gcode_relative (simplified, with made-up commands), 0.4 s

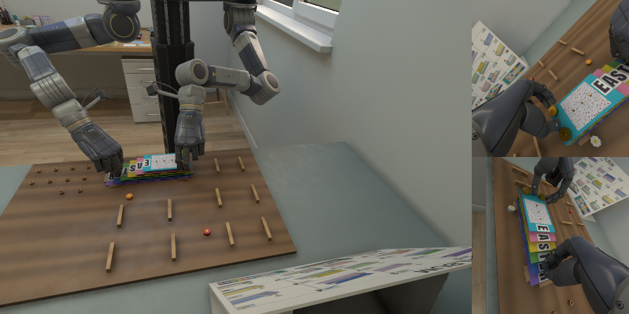R 408 -335 838, 1 0 -100, 82 57 1, 0, tips 15 40 124, 24 48 125, 6 49 125, -10 41 60, -21 40 55. L 481 -153 870, 0 0 -100, -91 42 0, 29, tips 15 -25 124, 24 -69 125, 6 -68 125, -10 -40 66, -21 -39 60. Base. Camera 1000 -305 1311, -67 41 -62, 47 88 8

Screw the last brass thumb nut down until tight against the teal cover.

T1 M100 (index) -1.2 -0.4 -0.2
T2 G91 G1 X0.7 Y0.8 Z1.0 A0.0 B0.0 C0.0 S0.5
T2 M100 (thumb) 2.8 -28.7 -9.0
T2 M100 (index) -2.2 14.4 -3.2
T2 M100 (middle) 0.0 14.2 -4.1
T2 M100 (ring) 0.2 0.3 -3.5
T2 M100 (little) 0.7 0.0 -3.1
